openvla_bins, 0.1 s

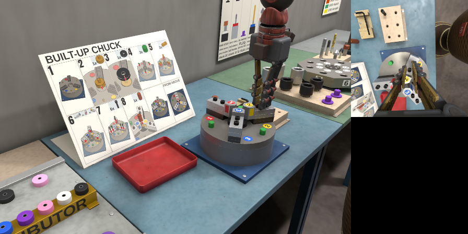R 239 -48 851, -1 88 47, 65 37 -67, 17. Camera 507, 1 -88 -47

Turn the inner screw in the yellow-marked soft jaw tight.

127 128 129 128 106 116 52
